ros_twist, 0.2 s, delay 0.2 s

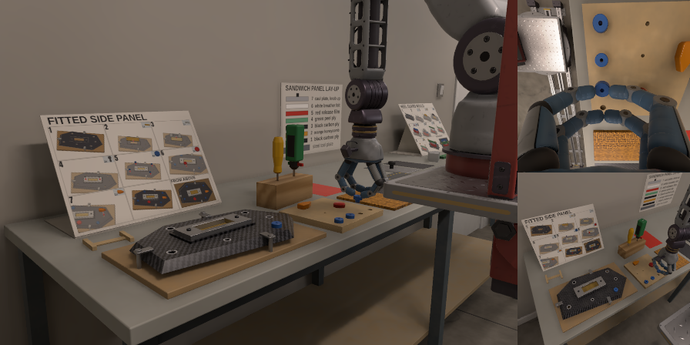R 514 -70 61, 1 0 -100, 100 5 1, 16, tips 19 -17 131, 18 14 131, -18 7 127, -18 -8 127. Camera -37 820 311, 71 -68 -18, -69 -72 0

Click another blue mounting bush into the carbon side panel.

twist: {linear: {x: 0.023, y: 0.232, z: 0.019}, angular: {x: 0.02, y: -0.02, z: -0.04}}
gripper: {position: 0.000}
thumb: {thumb_x: 0.000, thumb_y: -0.004, thumb_z: 0.006}
index: {index_x: 0.000, index_y: 0.007, index_z: 0.009}
middle: {middle_x: 0.000, middle_y: 0.010, middle_z: 0.008}
ring: {ring_x: 0.000, ring_y: -0.002, ring_z: 0.007}
